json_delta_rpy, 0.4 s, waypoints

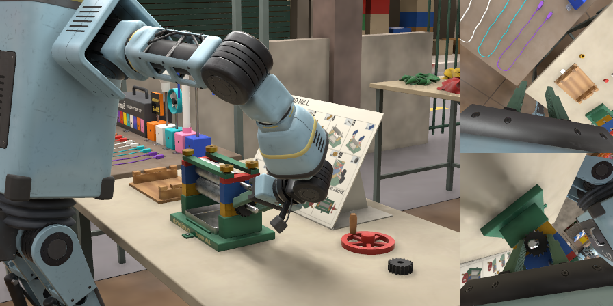R 234 -403 95, 0 89 -45, -87 22 44, 42. L 400 361 319, 0 0 -100, 26 -96 0, 38. Base. Camera -761 -1410 544, 67 71 -23, 73 -69 -2

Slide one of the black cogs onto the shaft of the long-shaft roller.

{"right": {"position": {"x": 0.1, "y": 0.5, "z": -0.1}, "rotation": {"roll": 0.0, "pitch": 0.0, "yaw": 0.5}, "grip": 0.52}, "left": {"position": {"x": -0.8, "y": 0.4, "z": 1.0}}, "base": {"forward": 0.0, "left": -0.3, "turn_left": 0.0}}
